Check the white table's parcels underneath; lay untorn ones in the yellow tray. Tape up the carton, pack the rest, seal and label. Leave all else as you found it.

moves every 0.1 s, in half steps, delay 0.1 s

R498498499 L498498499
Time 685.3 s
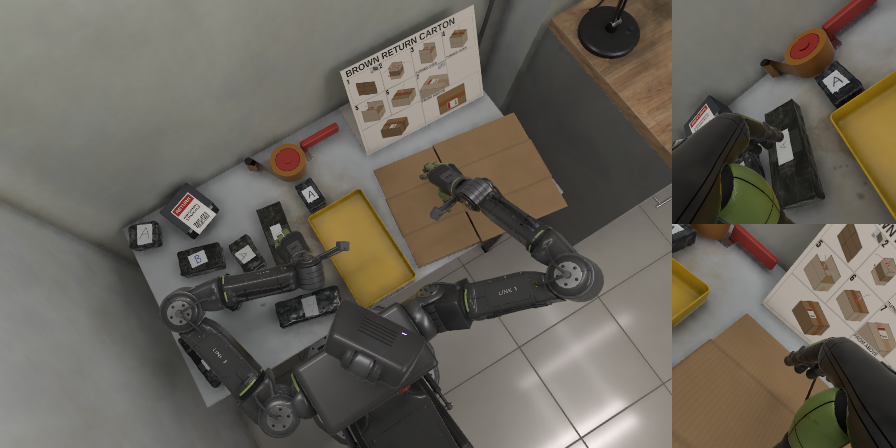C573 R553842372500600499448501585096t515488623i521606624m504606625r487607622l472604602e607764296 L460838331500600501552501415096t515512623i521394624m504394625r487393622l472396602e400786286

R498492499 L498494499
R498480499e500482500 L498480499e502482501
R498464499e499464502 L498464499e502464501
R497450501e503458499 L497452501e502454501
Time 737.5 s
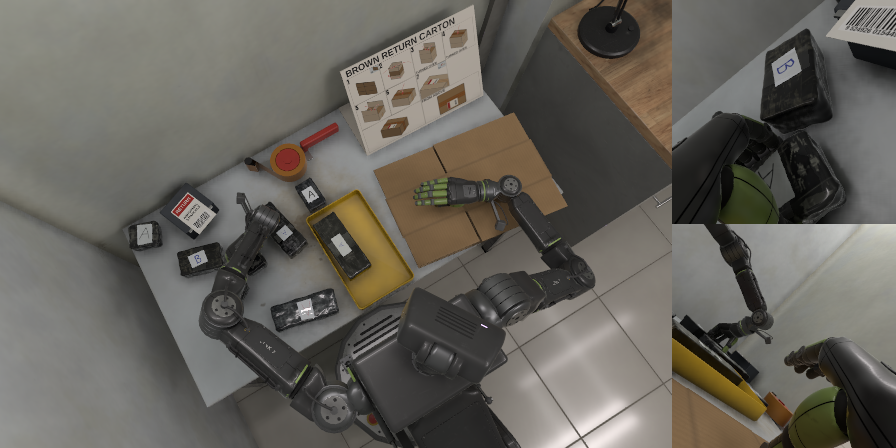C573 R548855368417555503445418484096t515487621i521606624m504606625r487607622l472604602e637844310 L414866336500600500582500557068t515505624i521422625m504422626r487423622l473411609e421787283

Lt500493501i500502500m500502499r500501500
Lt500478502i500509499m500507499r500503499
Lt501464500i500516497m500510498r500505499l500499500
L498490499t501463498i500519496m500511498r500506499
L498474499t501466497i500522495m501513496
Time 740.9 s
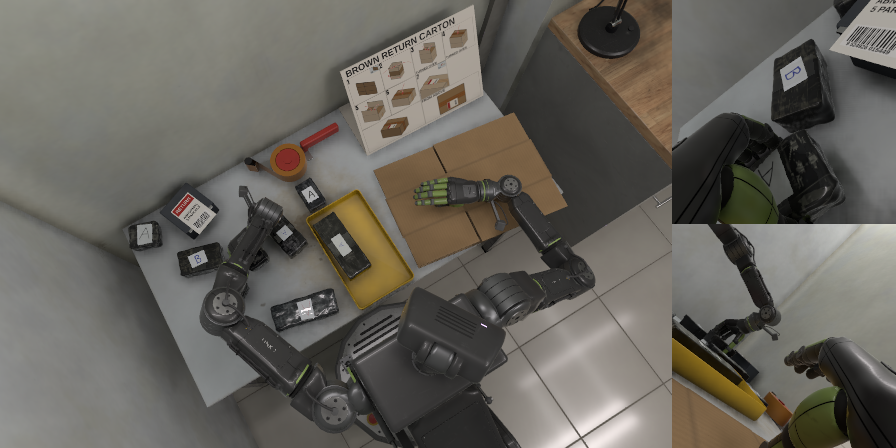C573 R548855368417555503445418484096t515487621i521606624m504606625r487607622l472604602e637844310 L417861339500600500582500557059t516496625i521422625m504422625r488422622l473416609e423785285

L499514497
L501502498
hold
hold
hold
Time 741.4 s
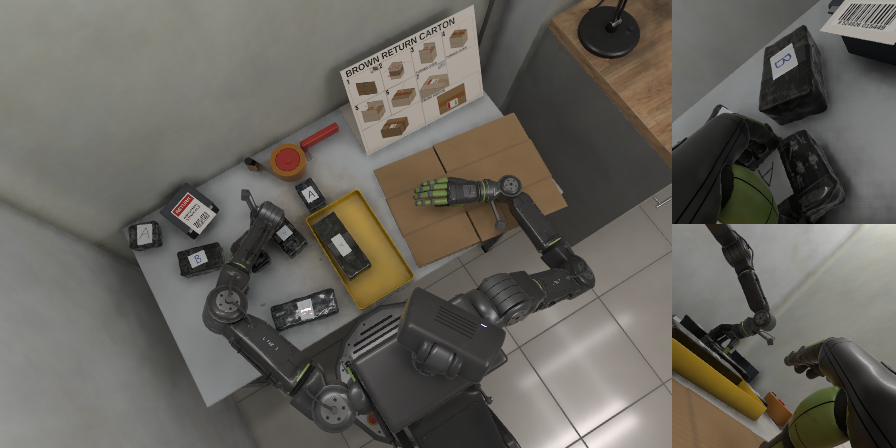C573 R548855368417555503445418484096t515487621i521606624m504606625r487607622l472604602e637844310 L417866339500600500582500557059t516497625i521422625m504422625r488422622l473416609e423787286

L499498497t500484500i499511498m500507498r500504499l500501500
Lt501500500i500501500m500501500r500501500l499500500
Lt500502500i500498500m500498500r500498500l500498500
Lt500503500i500496500m500495500r500495500l500496500
Lt499509500i500483500m500483500r500485500l500489498
Lt499514498i500474499m500476500r500481500l500485495
Li500481499m500482499r500484499
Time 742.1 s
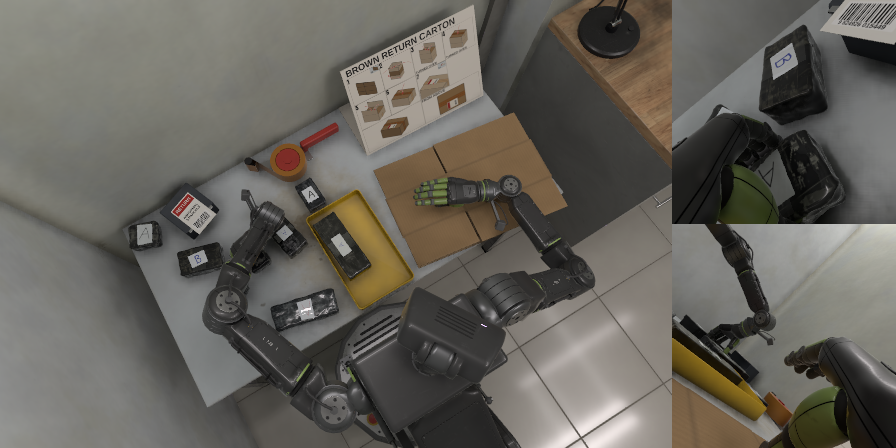C573 R548855368417555503445418484096t515487621i521606624m504606625r487607622l472604602e637844310 L417866338500600500582500557072t516503625i521416626m504415626r488416622l472411609e423787285

Lt500504499i500493499m500492499r500489499
Lt500499500i500502500r500495500l500498499
Lt500495501
Lt500496501
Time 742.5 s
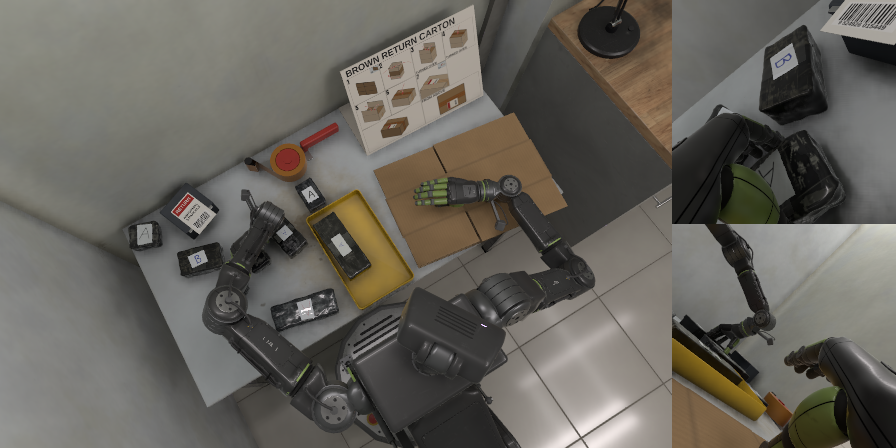C573 R548855368417555503445418484096t515487621i521606624m504606625r487607622l472604602e637844310 L417866338500600500582500557096t515512623i521400626m504398625r487398621l472399604e423787285

Li500497499
L498492499
L498476499
L501454498
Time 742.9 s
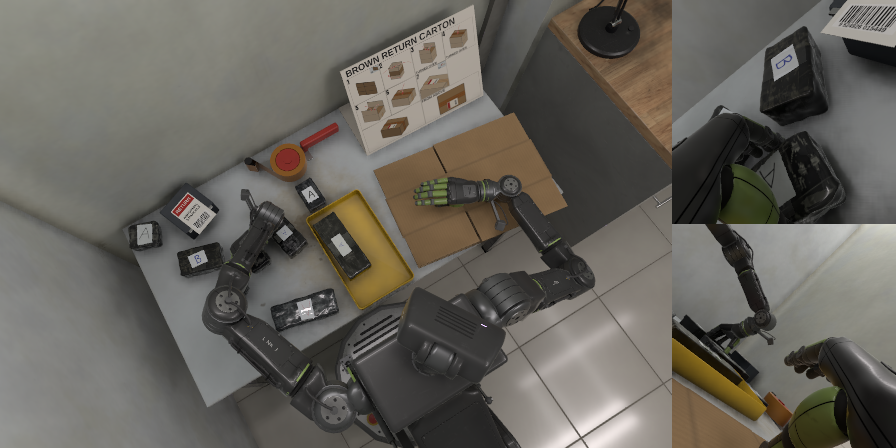C573 R548855368417555503445418484096t515487621i521606624m504606625r487607622l472604602e637844310 L417865338500600500582500557094t515508624i521402627m504398625r487398622l472399604e423787285

L501434498500502500500
L497430498500508500500
L490440497500516500500
L483460497500530500500e487470474
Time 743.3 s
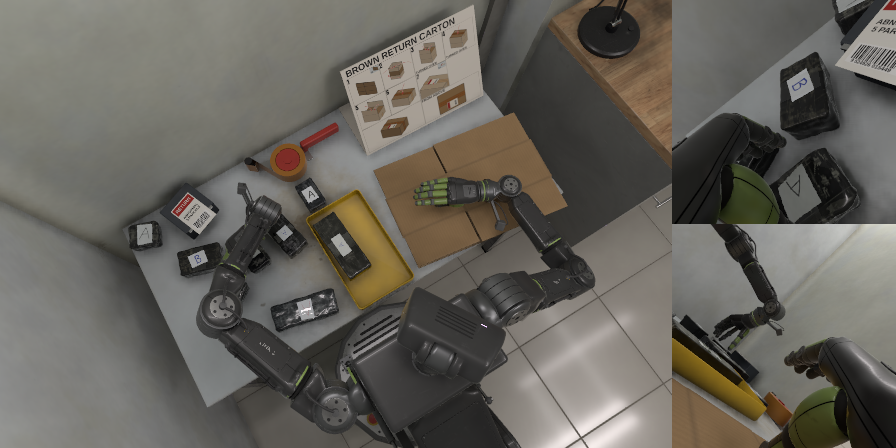C573 R548855368417555503445418484096t515487621i521606624m504606625r487607622l472604602e637844310 L417851338500600501584500554094t515508624i521402627m504398625r487398622l472399604e422780283

L477482496500544500500e483474467
L474494494500552500500
L474498494500554500500
L473498495501554498500
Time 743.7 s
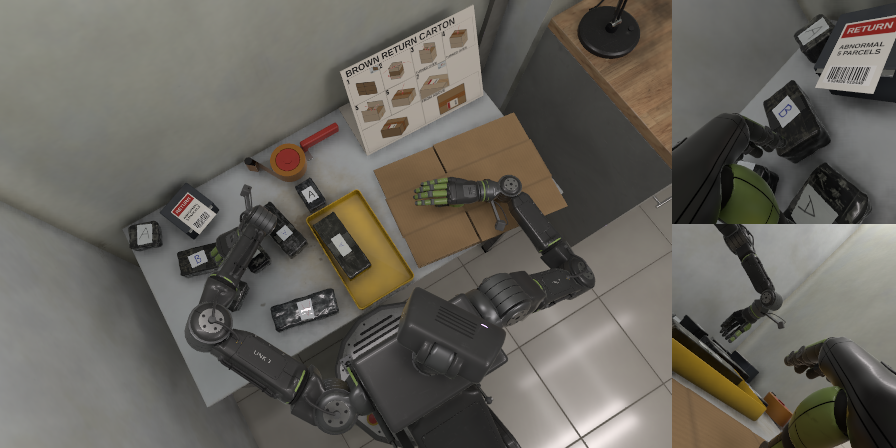C573 R548855368417555503445418484096t515487621i521606624m504606625r487607622l472604602e637844310 L412848338500600500597500522094t515508624i521402627m504398625r487398622l472399604e418775275

L473498495501554498500
L473498495500554500500e476498446
L474498494500554500500e479496446
L475498495501554498500
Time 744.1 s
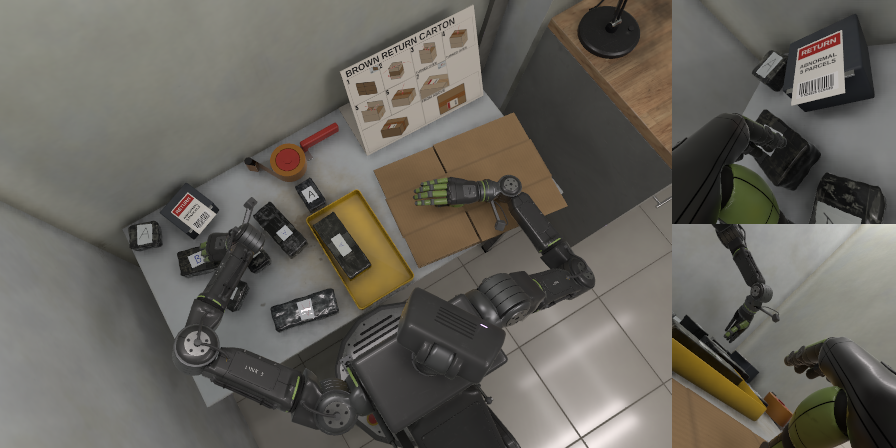C573 R548855368417555503445418484096t515487621i521606624m504606625r487607622l472604602e637844310 L406848337500600500598500481094t515508624i521402627m504398625r487398622l472399604e412774263

L474498496501554498500e475522436
L473500495500554500500e477530437
L471498494502554501500e483520441
L473496495503554499500
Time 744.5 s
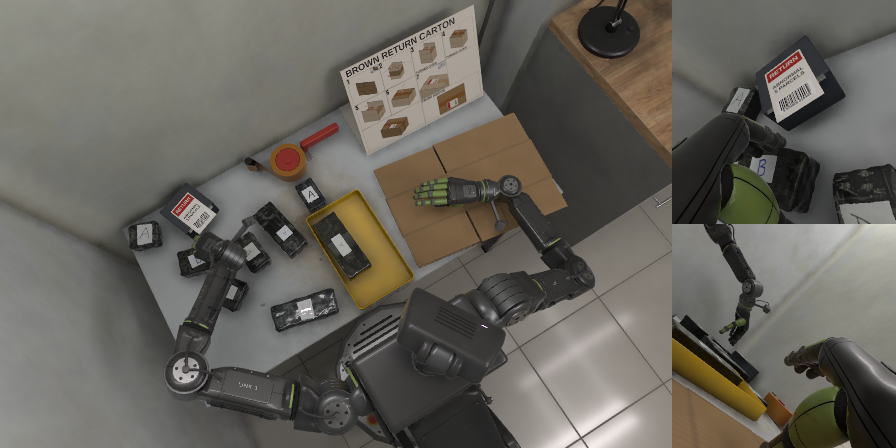C573 R548855368417555503445418484096t515486620i521606624m504606625r487607622l472604602e637844310 L400848336500600499582500443094t515508624i521402627m504398625r487398622l472399604e408778251

L475498495501554498500
L475498495500554500500
L473498495500554500500
L474502496500552500500
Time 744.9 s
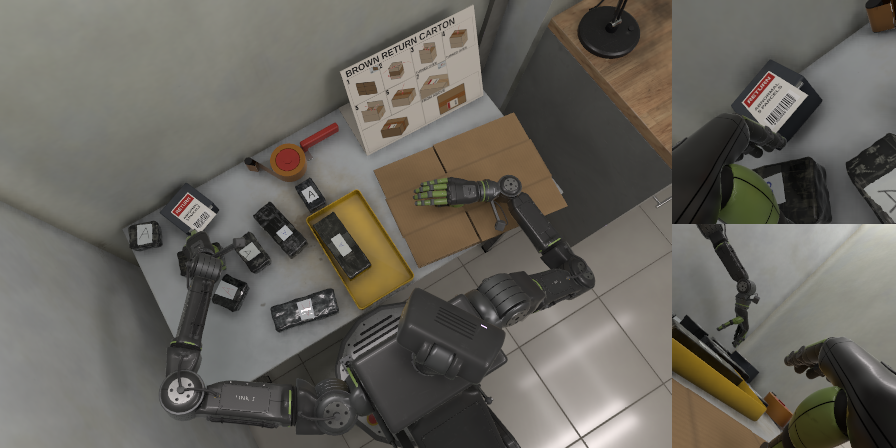C573 R548855368417555503445418484096t515486620i521606624m504606625r487607622l472604602e637844310 L394847335500600500552499415094t515508624i521402627m504398625r487398622l472399604e406781241

Rt501498500 L476508497502546501500
L481512496502534501500
L490516497500518500500
L498514499500508500500
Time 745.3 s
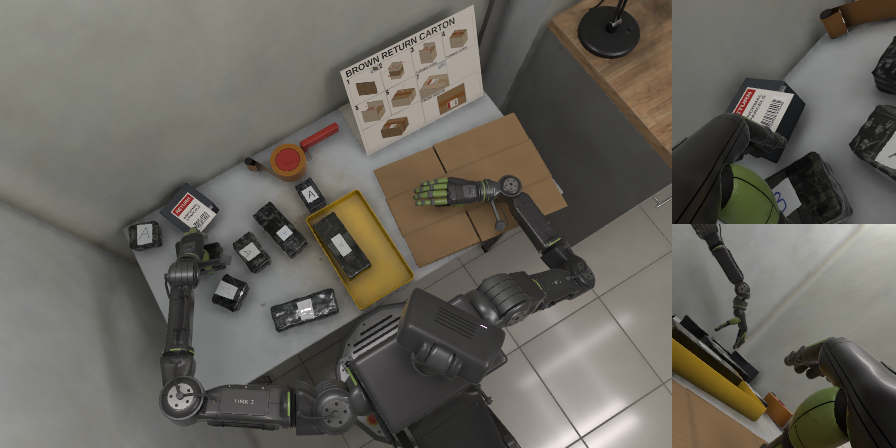C573 R548854368417555503445418484096t515486621i521606624m504606625r487607622l472604602e637844310 L390849335500600500525500403094t515508624i521402627m504398625r487398622l472399604e405785238

hold
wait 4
L502498501
hold
hold
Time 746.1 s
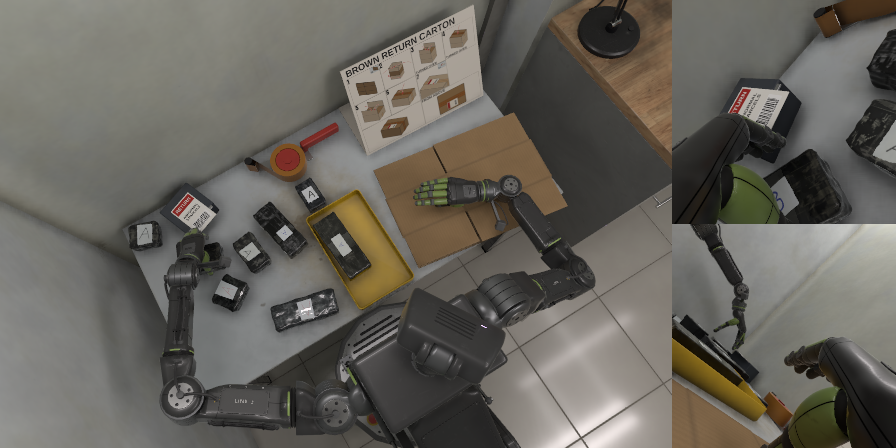C573 R548854368417556503445418484096t515486621i521606624m504606625r487607622l472604602e637844310 L390851335500600500523500403093t515508624i521402627m504399625r487398622l472399604e405786238

Lm500498500
hold
L497500501
L484500500500502500500
L470500499m500498500e499502509
L459500499500502500500e500502507
L463500499500504500500e500504507
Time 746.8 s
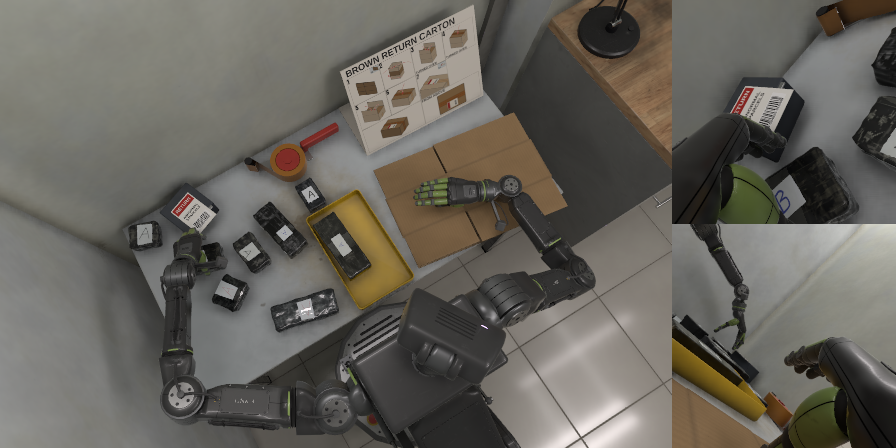C573 R548854368417555503445418484096t515486621i521606624m504606625r487607622l472604602e637844310 L387851335500600500522500402094t515509624i521402627m504398625r487398622l472399604e405786239

L478498498m500501500
hold
hold
L501500498
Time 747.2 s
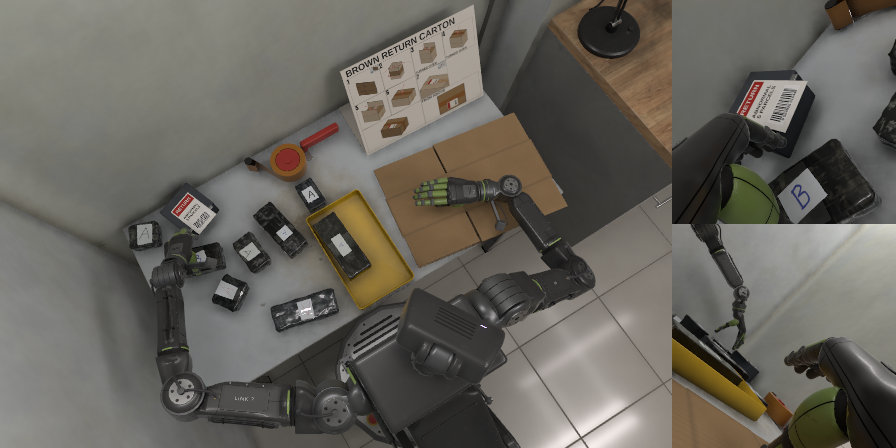C573 R548854368417556503445418484096t515486621i521606624m504606625r487607622l472604602e637844310 L382851335500600500520500402094t515509624i521402627m504398625r487398622l472399604e405787240

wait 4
L498498499
hold
hold
Rt501499499
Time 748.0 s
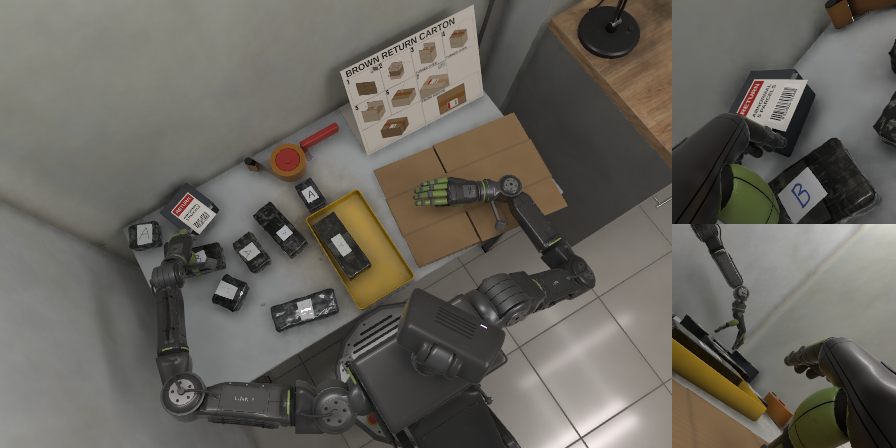C573 R548854368417556503445418484096t515486621i521606624m504606625r487607622l472604602e637844310 L381851335500600500520500402094t515509624i521402627m504398625r487398622l472399604e405787240

L504508498500498500500
L509524493500496500500
L510538492500496500500
L506546494
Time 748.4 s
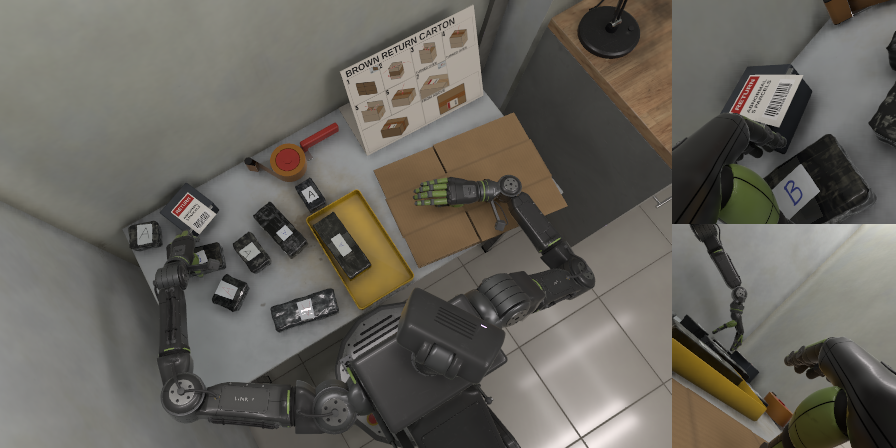C573 R548855368417556503445418484096t515486620i521606624m504606625r487607622l472604602e637844310 L382855334500600500522500402094t515509624i521402627m504398625r487398622l472399604e405787239

L504544498
L501540498
L500526500
L500512500i500496499
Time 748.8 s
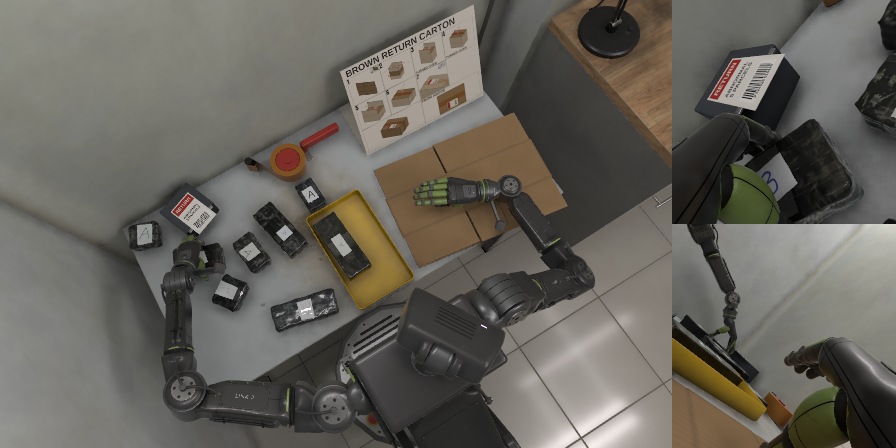C573 R548855368417555503445418484096t515486620i521606624m504606625r487607622l472604602e637844310 L383864333500600500522500403094t515509624i521402626m504398625r487398622l472399604e404791240

hold
L501498498i500496498
Li500499500
Rt502498500 Lt500493501i500502500m500505500r500504500l500503502
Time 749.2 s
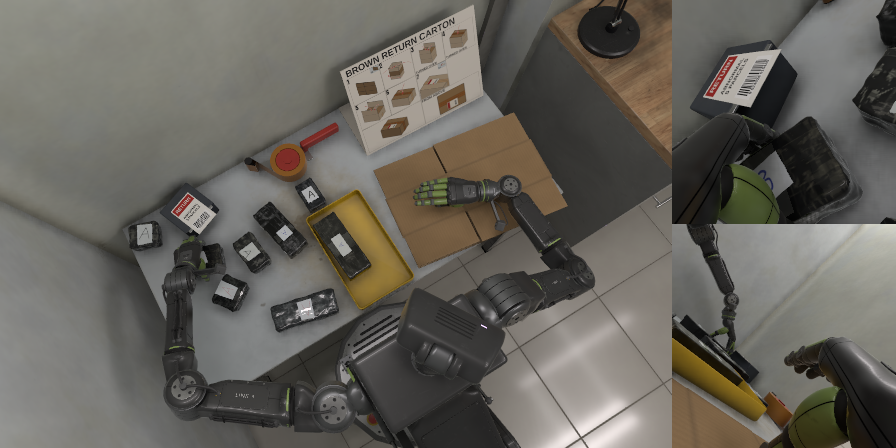C573 R548855368417555503445418484096t515486620i521606624m504606625r487607622l472604602e637844310 L383865333500600500522500403095t515509624i521399626m504398625r487398622l472399604e404792241

hold
Lt500494500i500503500m500505500r500504500l500504502
Lt500502500i500504500m500505500r500504500l500505502
Lm500505500r500504500l500505502
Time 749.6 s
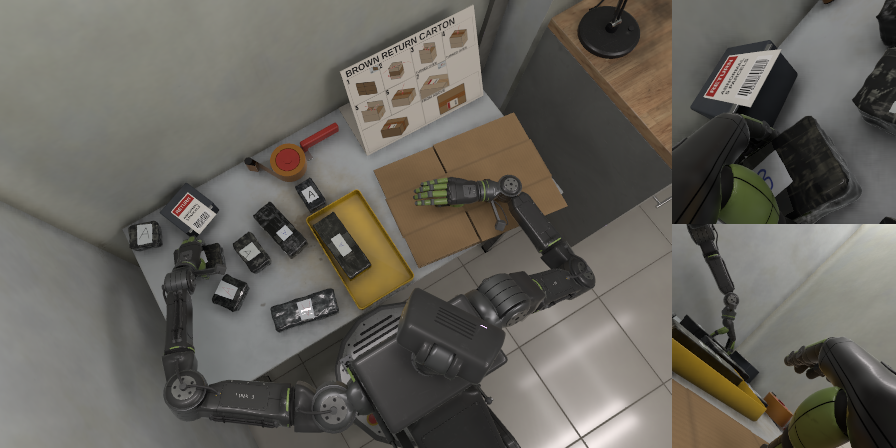C573 R548854368417556503445418484096t515486621i521606624m504606625r487607622l472604602e637844310 L383865333500600500522500403084t515502625i521402626m504403625r488402622l472403606e404792240

Li500503500m500505500r500504500l500499500
Li500503500m500505500r500504500l500497499
Lt499499500m500505500r500504500
Li500503500m500505500r500504500
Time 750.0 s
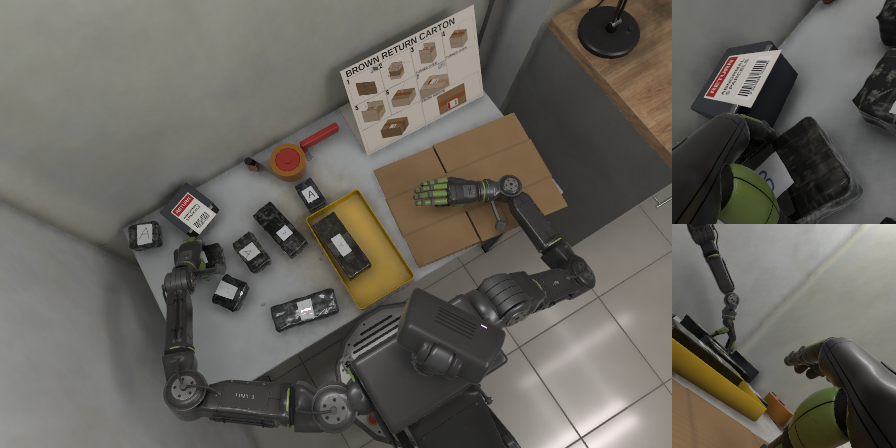C573 R548854368417556503445418484096t515486621i521606624m504606625r487607622l472604602e637844310 L383865333500600500522500403084t516507624i521406626m504410625r488407622l472405607e404792240

Li500503500m500505500r500504500
Lm499500500r500504500
Li500503500m500499500r500504500
Lr500505500
Li500503500r500500499
Li500503500r500499500
hold
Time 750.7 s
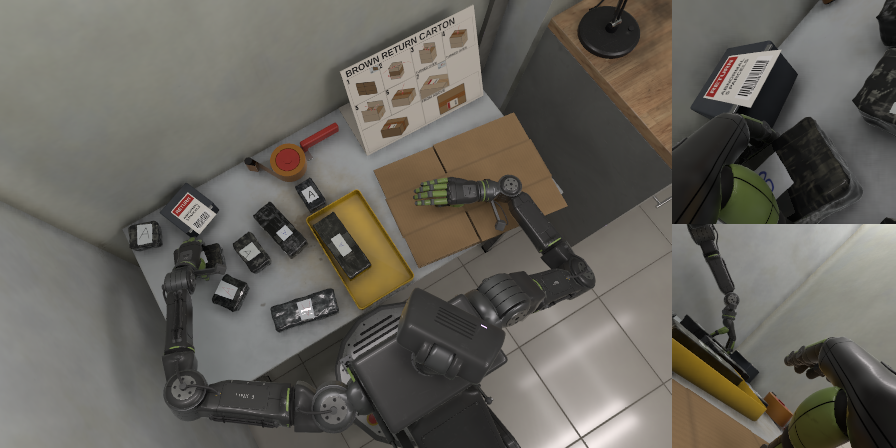C573 R548854368417556503445418484096t515486621i521606624m504606625r487607622l472604602e637844310 L383865333500600500522500403080t515507624i521412626m504411625r488413621l472404607e404792240

Lt500493502i500501500m500502500r500501500
Lt500478502i500508500m500505499r500502500l500501500
Lt501465501i500516499m500509499r500504500l500502501
Lt501463499i500520499m500511499r500506500l500501500
L500490500i500522498m500514498r500507500l500508503
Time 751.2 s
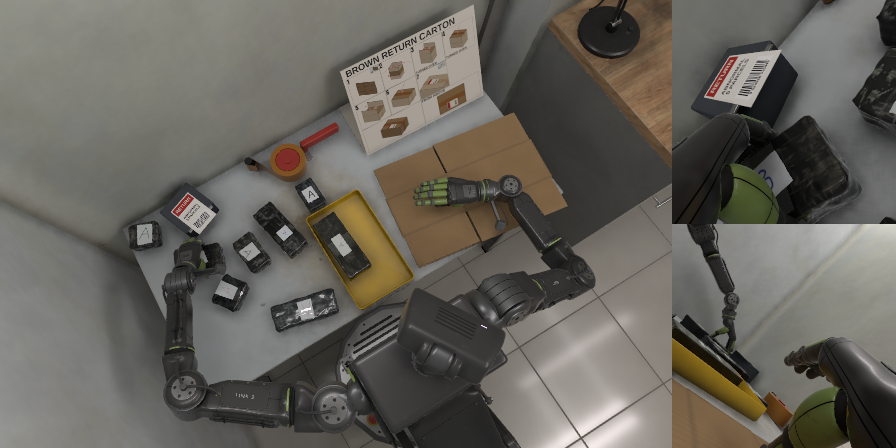C573 R548854368417556503445418484096t515486621i521606624m504606625r487607622l472604602e637844310 L383865333500600500522500403071t516498626i521412626m504412625r487412622l472405607e404792240

L500474500t500469498l500502501
L504450500500500496500i500523498r501507499l500502501e501480491
L512428500502500492500t497469498r501507499l501501500e501474482
L525420496507500481500e501480470
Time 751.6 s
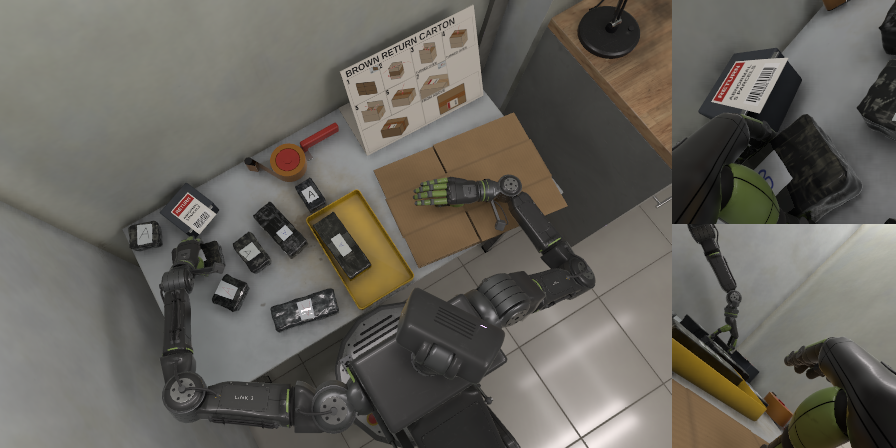C573 R548854368417556503445418484096t516485621i521606624m504606625r487607622l472604602e637844310 L383860333501600500522500403070t517497626i521412626m504413626r487413622l472408608e404790239

L545426491513498466500t497469498l501503501
L557436490519500453500
L565440488520500447500
L570444488521500445500
